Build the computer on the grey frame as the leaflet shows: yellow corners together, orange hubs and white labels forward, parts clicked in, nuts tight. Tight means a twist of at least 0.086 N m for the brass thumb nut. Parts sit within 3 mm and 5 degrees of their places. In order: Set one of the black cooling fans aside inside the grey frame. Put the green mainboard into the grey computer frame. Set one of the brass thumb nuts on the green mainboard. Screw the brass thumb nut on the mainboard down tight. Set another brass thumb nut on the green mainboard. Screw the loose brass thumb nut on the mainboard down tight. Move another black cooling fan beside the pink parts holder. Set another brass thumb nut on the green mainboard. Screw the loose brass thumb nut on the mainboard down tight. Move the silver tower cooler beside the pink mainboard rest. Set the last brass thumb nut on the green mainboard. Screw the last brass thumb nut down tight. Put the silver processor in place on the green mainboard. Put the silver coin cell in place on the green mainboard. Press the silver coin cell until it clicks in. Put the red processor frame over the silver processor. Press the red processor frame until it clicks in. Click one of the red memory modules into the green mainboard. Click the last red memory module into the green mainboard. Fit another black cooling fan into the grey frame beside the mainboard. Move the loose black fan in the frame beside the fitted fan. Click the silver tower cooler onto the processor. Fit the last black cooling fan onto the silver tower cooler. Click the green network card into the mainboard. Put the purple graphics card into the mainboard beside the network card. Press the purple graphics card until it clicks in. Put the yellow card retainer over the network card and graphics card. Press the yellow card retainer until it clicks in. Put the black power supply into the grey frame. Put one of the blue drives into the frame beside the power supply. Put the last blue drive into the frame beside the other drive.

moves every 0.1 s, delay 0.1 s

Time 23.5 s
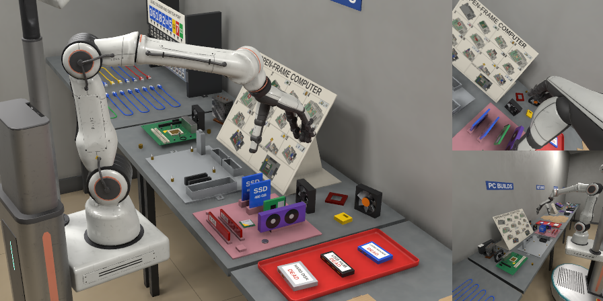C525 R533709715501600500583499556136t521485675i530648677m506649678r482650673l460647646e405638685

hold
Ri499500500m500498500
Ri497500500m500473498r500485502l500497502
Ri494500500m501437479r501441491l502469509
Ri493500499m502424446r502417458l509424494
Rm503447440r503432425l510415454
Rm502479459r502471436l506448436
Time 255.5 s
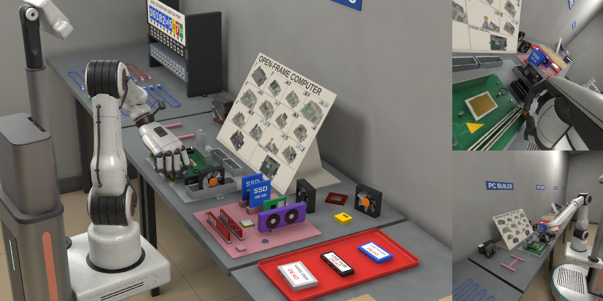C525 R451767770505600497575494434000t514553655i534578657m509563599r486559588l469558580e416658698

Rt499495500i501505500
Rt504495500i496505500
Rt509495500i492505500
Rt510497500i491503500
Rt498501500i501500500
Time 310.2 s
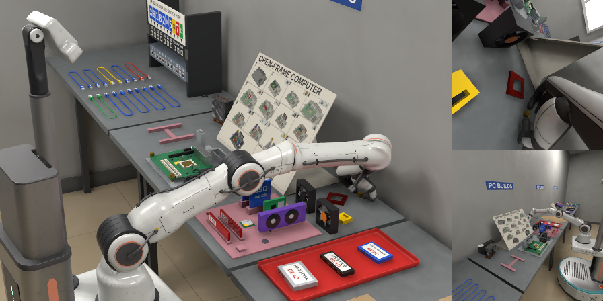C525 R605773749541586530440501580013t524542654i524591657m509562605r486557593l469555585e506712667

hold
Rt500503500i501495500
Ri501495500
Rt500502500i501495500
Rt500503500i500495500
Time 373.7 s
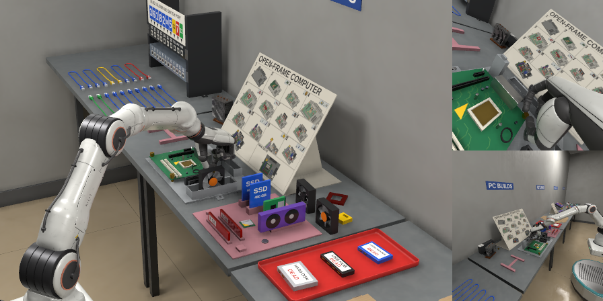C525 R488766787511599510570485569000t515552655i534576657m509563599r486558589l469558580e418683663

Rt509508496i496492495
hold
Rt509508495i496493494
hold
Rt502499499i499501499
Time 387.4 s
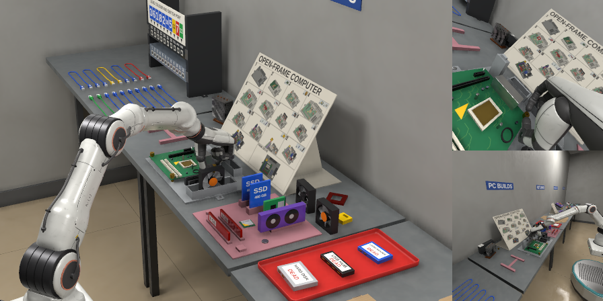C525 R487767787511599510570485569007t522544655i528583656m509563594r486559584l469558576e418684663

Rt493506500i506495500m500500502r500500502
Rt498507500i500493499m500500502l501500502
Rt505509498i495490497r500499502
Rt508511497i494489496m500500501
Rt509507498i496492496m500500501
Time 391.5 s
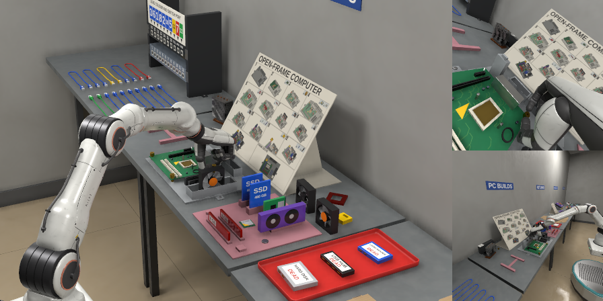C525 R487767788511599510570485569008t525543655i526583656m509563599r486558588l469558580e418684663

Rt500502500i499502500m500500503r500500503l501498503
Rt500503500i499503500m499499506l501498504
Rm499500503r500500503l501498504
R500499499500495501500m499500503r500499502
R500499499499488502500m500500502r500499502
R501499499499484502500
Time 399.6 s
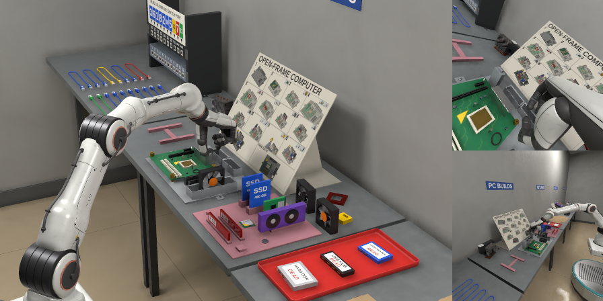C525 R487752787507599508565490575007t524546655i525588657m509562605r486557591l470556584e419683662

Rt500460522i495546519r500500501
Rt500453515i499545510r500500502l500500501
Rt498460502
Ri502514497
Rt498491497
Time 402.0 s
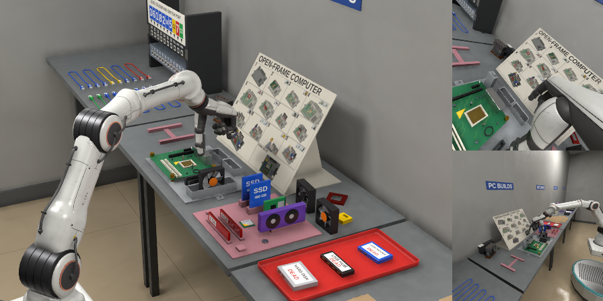C525 R488738777507599509566489574075t522501677i521634678m509562605r486557594l469556585e417676655

R501493439498503502500t500513500i500488500
R501493439498502502500t500513500i500489500
R502492438497502502500t500510500i500490500
R502492439497502502500t500510500i500489500
R502492438497503502500t500508500i500489500
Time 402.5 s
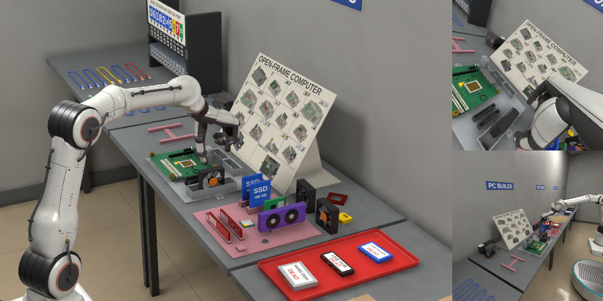C525 R489734745504600506570492571049t522519677i521617678m509562605r486557594l469556585e408663631

R501492440t500508499i501491499m500500499r500500499l501500499
R501493445497502501500t500498500i500499500m499500500r500500501l501500500
R501494453497502501500t500499500i500499500r500500501
R501496468t501513498i501485498m500500498r500500498l500500498
R501498479498501501500t500502500i500499500m500500501r500500499l500499500
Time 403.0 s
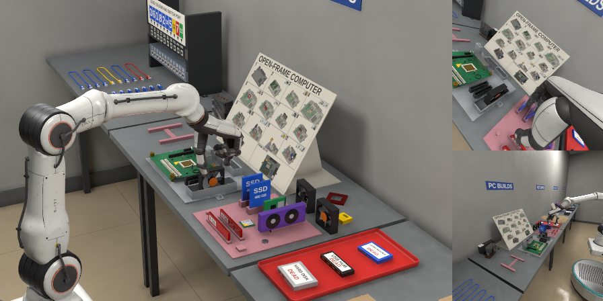C525 R490730716503600504573495568039t522524677i522607678m508562605r486557594l470556585e398658613

R500499489r500500501
Rt499494501r500500501l500500501
hold
hold
hold
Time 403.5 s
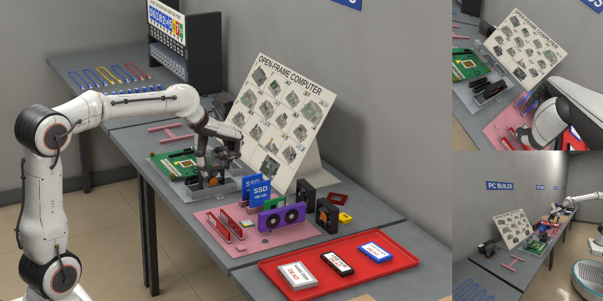C525 R490730712503600503573496568037t521526677i522607678m509562606r486557594l470555585e396657610

hold
R500500499
R500500500
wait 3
B501501500
B503505500
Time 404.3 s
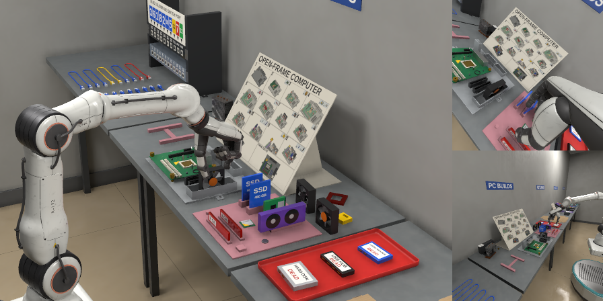C525 R490730713503600502573496568037t521526677i522607678m509562606r486557594l470555585e396657611

B505510500
B508515500
B511520500
B514525500
B516530500
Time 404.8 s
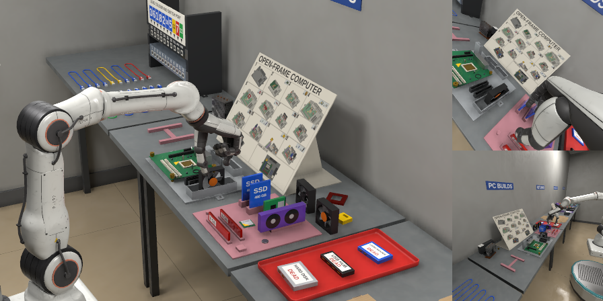C525 R489730720503600503573496568037t521526677i522607678m509562606r486557594l470555585e395657618

B518534500
B520538500
B522542500
B525547500
B527549499
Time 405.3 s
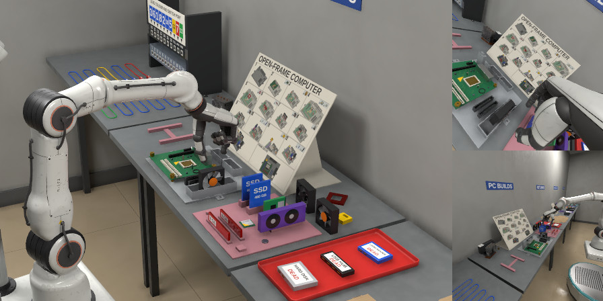C525 R487730742503600503573496568037t521526677i522607678m509562606r486557594l470555585e393657640

B529553499
B529555500
R500499499 B531559500
B532560500
B533561500
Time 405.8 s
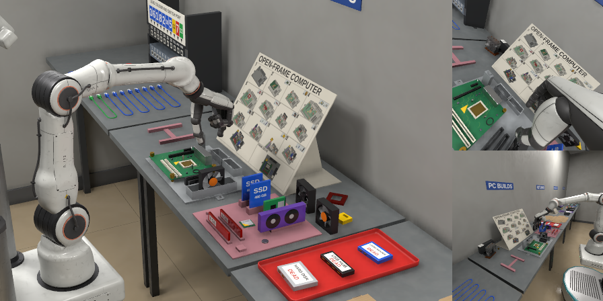C525 R484730775503600503573496568037t521526677i522607678m509562606r486557594l470555585e390657673

B533563500
B534563500
B534564499
B534564499
B534564500
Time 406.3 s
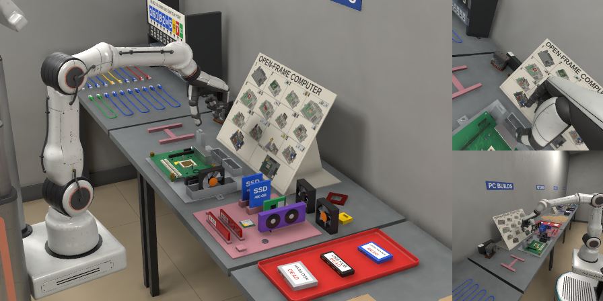C525 R480730814503600502574496568037t521526677i522607678m509562606r486557594l470555585e386657712

B534564500
B533562500
B532560500
B531558500
B531557499
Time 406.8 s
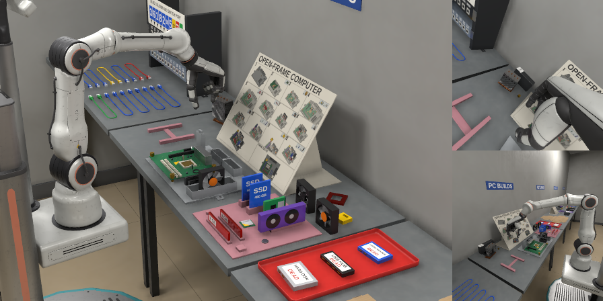C525 R476730853503600502574497568037t521526677i522607678m509562606r486557594l470555585e382657751

B528553500
B527551500
B525547500
B523543500
B521539500
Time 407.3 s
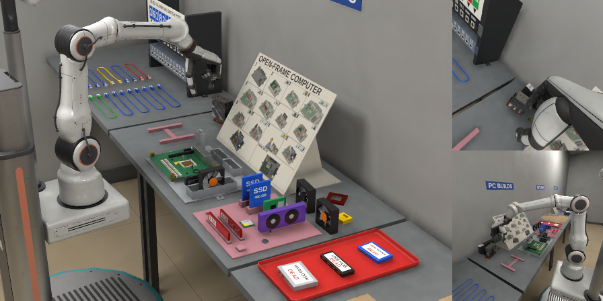C525 R473730886503600502574496567037t521526677i522607678m509562606r486557594l470555585e378657784

B519536500
B517532500
B514526500
B511521499
B508516499
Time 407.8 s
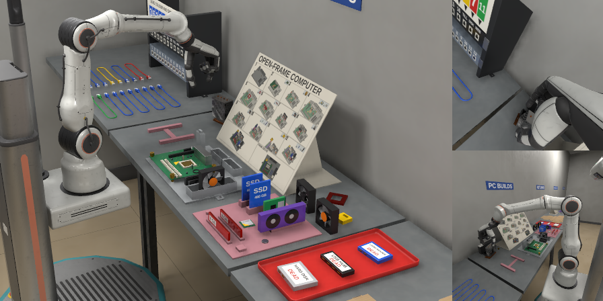C525 R471730907503600502574497568037t521526677i522607678m509562606r486557594l470555585e376657805

B506511500
B504506501
hold
hold
hold
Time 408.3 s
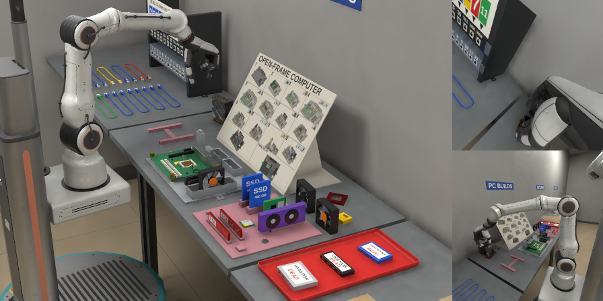C525 R470730913503600502574497568037t521526677i522607678m509562606r486557594l470555585e376657811

hold
R509500493
R519502485500501500500
R531504477499502501500
R538504472
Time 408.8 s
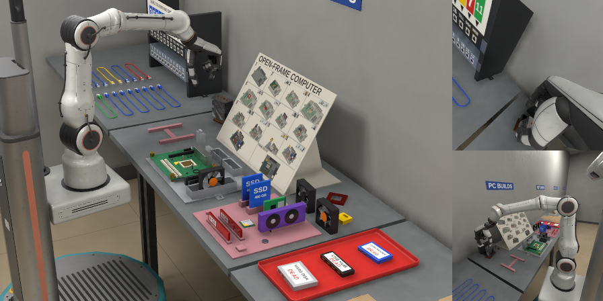C525 R474730910503600502574496567037t521526677i522607678m509562606r486557594l470555585e377657812

R538504473499501501500
R532503477
R523502483500502500500
R514501488
R506500494
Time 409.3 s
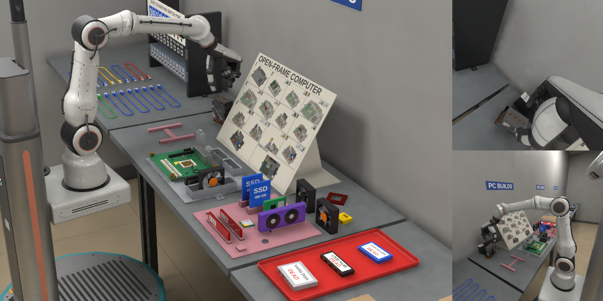C525 R492733897500600501576499565037t521526677i522607678m509562606r486557594l470555585e384659815

R502499498499500499500
hold
hold
hold
hold
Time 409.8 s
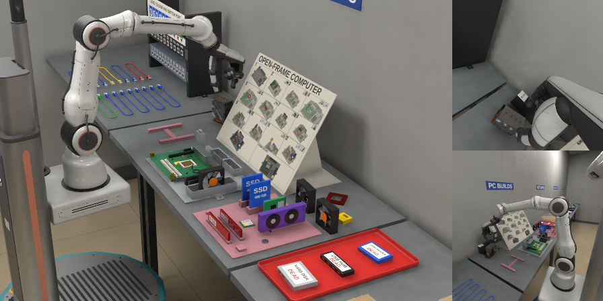C525 R494733896501600500576499565037t521526677i522607678m509562606r486557594l470555585e385659815

R499499499
R498499499
hold
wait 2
R498502503
R496505506
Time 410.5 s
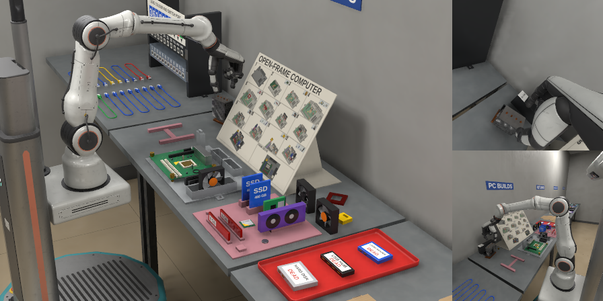C525 R494733896501600500576499565037t521526677i522607678m509562606r486557594l470555585e385659815

R495508506500499501500
R495510505
R497519503
R498528501
R499527499
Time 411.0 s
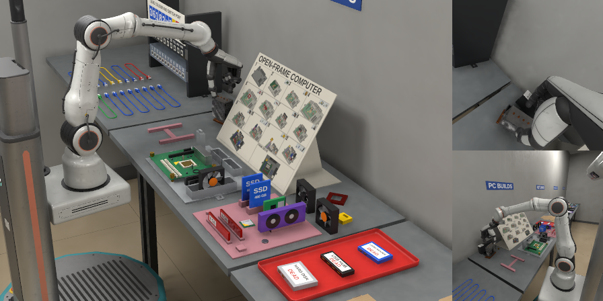C525 R492741899500600500575500566037t521526677i522607678m508562606r486557594l470555585e386659816

R500519499
R500509499
hold
hold
Rt500505500i499497500
Rt500507500i499495500
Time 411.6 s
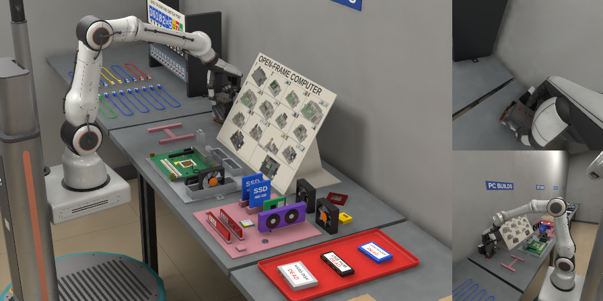C525 R492748899500600500575500566037t521526677i522607678m509562606r486557594l470555585e387659817

hold
Rt500505500i500495500
Rt500504500i500494500
Rt500504500
Rt500499500i500494500
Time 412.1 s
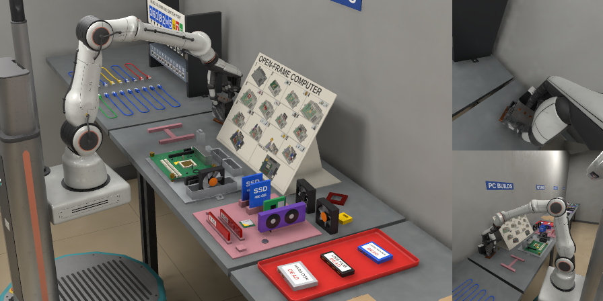C525 R492748899500600500575500566026t521534677i521601678m509561605r486557594l470555585e387659817

Rt500498500i500494500
Ri500494500
Rt501507499i501493498m500500499
Rt502524495i503479494m500500496r500501497l501501497
Rt503538489i505467488m500500495r500500496l501501496
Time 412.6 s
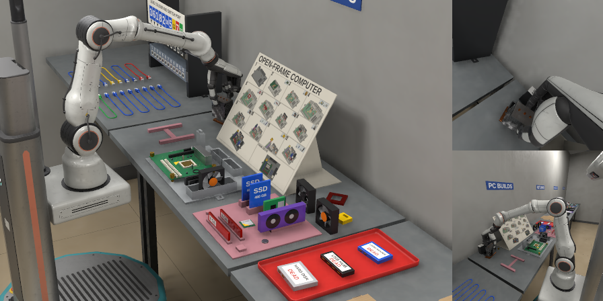C525 R492748899500600500575500566023t521533677i522594678m509561605r486557594l470555585e387659817

Rt504541486i506462485m500500495r500500496
Rt504541486i506460484m500500495r500500496l501501496
Rt504540486m500500496r500500496
Rm500500496r500501496l500501497
Rt506540486m500500496r500501496l500501497
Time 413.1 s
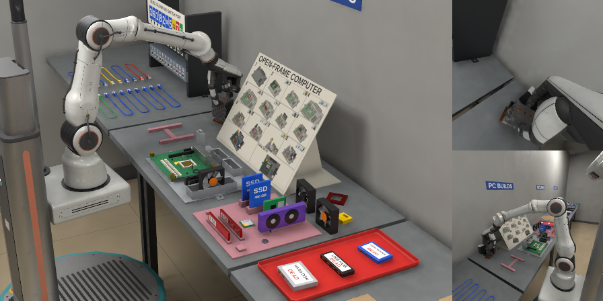C525 R492748899500600500575500566019t520537676i523594678m509562597r486557587l470557579e387659817

R500497499m500500496r500501496l500501497
R499488499500501500500m500500496r499501496l500501497
R497479498500504500500m500501497l500501497
R490480494500512499500m500501497r499502498
R483487490500519500500
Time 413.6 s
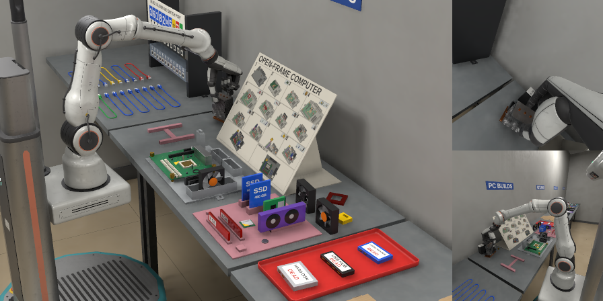C525 R491744899500600500577500564020t521537676i522594678m509562591r486559581l469559574e386659816

R479492489500523500500m500501499r500502498l500500499
R480493489500525500500
R479494489499526500500
R477494487499527500500
R474494485499531500500
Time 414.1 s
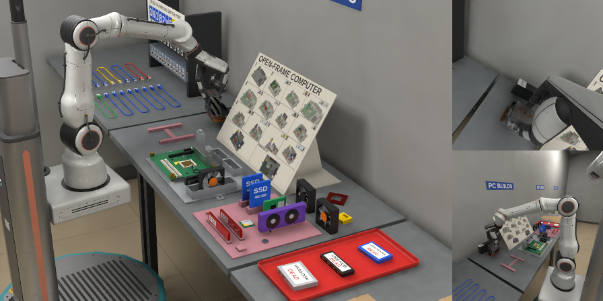C525 R481740893500600502597500525020t521537676i522594678m509563589r486561579l469559572e375657810

R472493484499534500500
R472494485498534500500
R473495485498534501500
R472495485499535502500
R471494484499534502500
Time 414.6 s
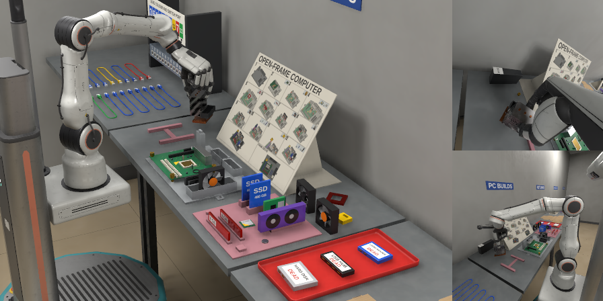C525 R467737885502600502593499464020t521537676i522594678m509563589r486561579l469559572e373657808

R472494484498533502500
R472495485498534502500
R472495485499535502500
R473495485499534502500
R472495484499533502500
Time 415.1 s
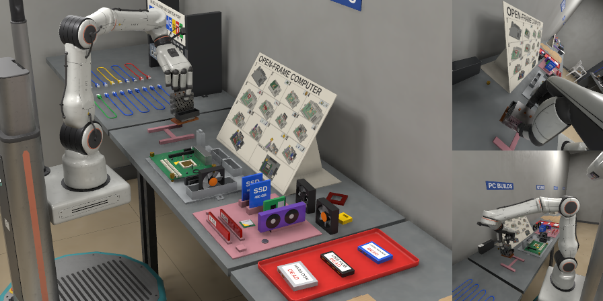C525 R452735877503600502552501414020t521537676i522594678m509563589r486561579l469559572e375657813

R472496484499534502500
R473497484499534502500
R473501484500535503500
R473504483500535503500
R475507483499534502500
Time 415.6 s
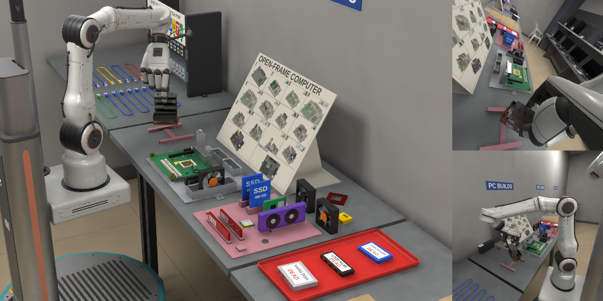C525 R437733868503600502490502401020t521537676i522594678m509563589r486561579l469559572e377658815

R476510483499534502500
R476513483500534502500
R477514483500534502500
R478514484500533502500
R480511486500529501500
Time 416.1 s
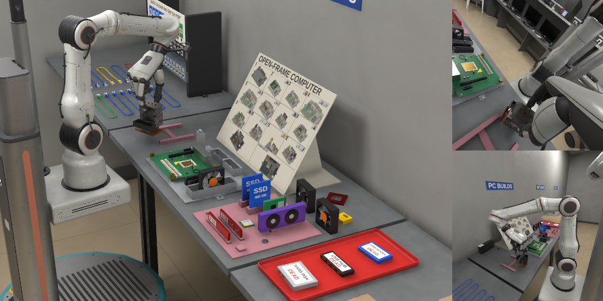C525 R424740859503600500432502427020t521537676i522594678m509563589r486561579l469559572e375657810

R485510489501521501500
R491510493501512501500
R496507497501506501500
R499503499
hold
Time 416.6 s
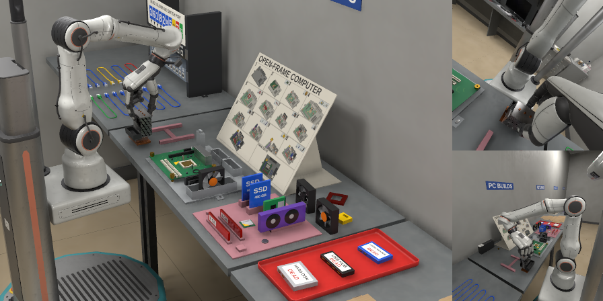C525 R417746854502600500411502455020t521537676i522594678m509563589r486561579l469559572e370657806

hold
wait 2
R500499499
R501499499
hold
hold
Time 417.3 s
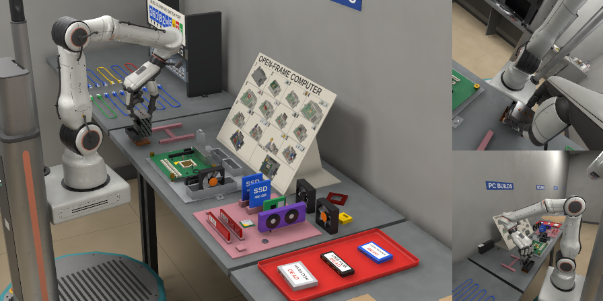C525 R418746854502600501411502455020t521537676i522594678m509563589r486561579l469559572e370657806

hold
R499500499
R499501499499500500500
R499502500
R499503500
R499503500t506540486i506461485
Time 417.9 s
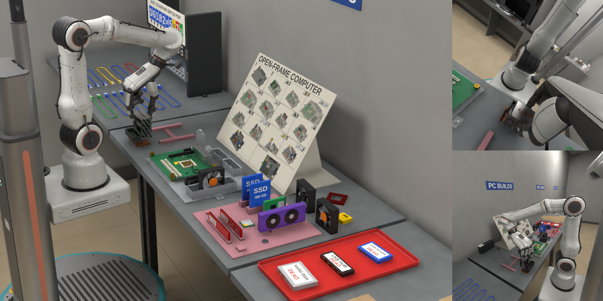C525 R417748854502600500411501455020t521537676i522594678m509563589r486561579l469559572e371657806

R499503499
R499503499
R500499499
hold
hold
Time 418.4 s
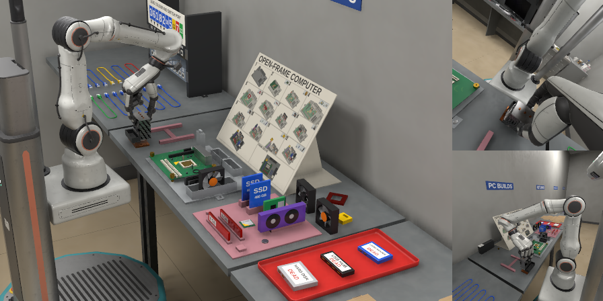C525 R417749854502600500411501455020t522537676i521594678m509563589r486561579l469559572e371657806

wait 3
Rt503535489i506466488
Rt501515497i502485497
Rt500499500i499500500
Rt500499500i499501500
Rt500499500i500501500
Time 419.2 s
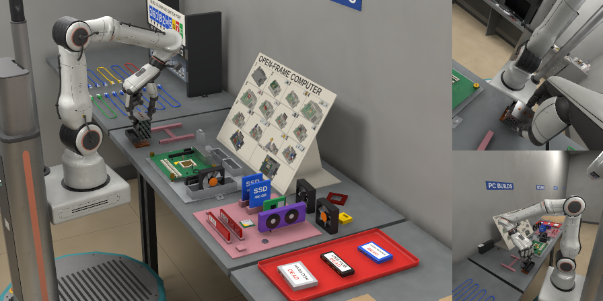C525 R417749854501600500411501455022t522536677i521595678m509563589r486561579l469559572e371657806

Rt500498500i500501500
Rt500496500i500503500m500500501r500500501l500500501
Rt500494499i501507499m500499507r500496504l500499502
Rt499496500m500499508r500497509l501497507
Ri500503500m500500509r500499506l501498504
